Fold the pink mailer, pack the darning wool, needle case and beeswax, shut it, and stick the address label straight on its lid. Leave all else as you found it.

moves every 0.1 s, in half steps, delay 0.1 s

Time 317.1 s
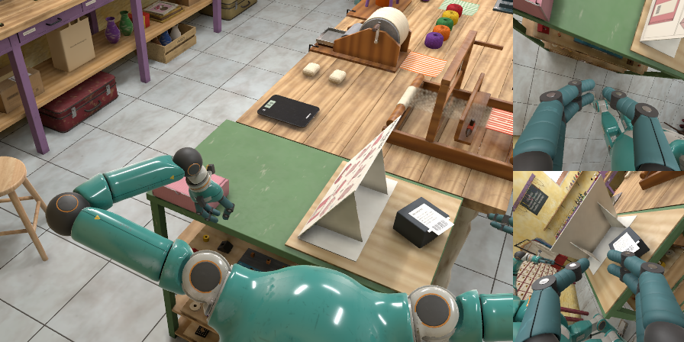C539 R666747500432526568563569537025t500478645i512521647m488521647e670701402 L481753513531593519593475472011t500514645i512487647m488487647e404699456

R511588548497492501500e502526611
R496586547499494502500e502548587 Le501500498
R481584544499496502500e500558561
R467582539e501558540
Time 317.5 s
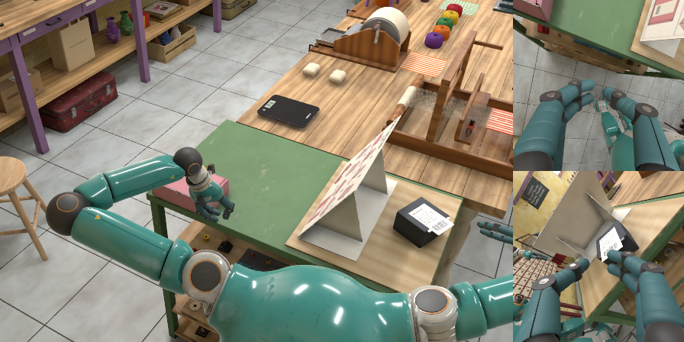C539 R664768511427525564559570540025t500478645i512521647m488521647e670710422 L481753513531593519593475472011t500514645i512487647m488487647e404699456

R462574536e500550532
R473546522e499528516
hold
R500498500
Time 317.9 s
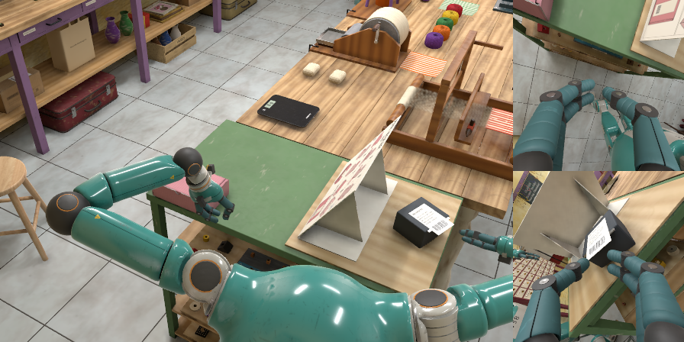C539 R660776515428525564559570540025t500478645i512521647m488521647e670717426 L481753513531593519593475472011t500514645i512487647m488487647e404698456

hold
R497500501t500504500i500496500m500496500
R485502514t500505500i500495500m500495500
R472504526500498500500
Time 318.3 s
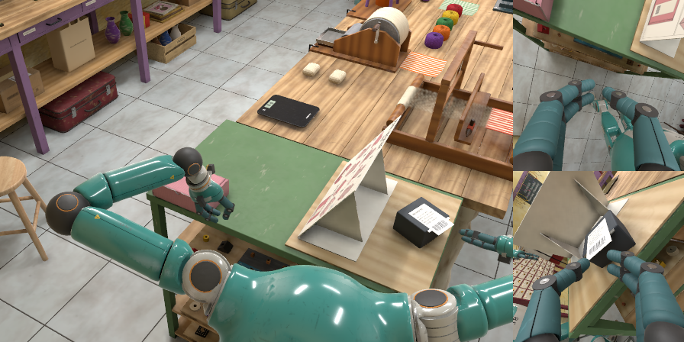C539 R659776516428525564560570540020t500481645i512518647m488518647e670717427 L481753513531593519593475472011t500514645i512487647m488487647e404698456

R465506533t500501500i500499500m500499500
R469506529t500508497i500494498m500494498
R471502524t500503499i500498499m500498499
R476500521t500508497i500494498m500494498
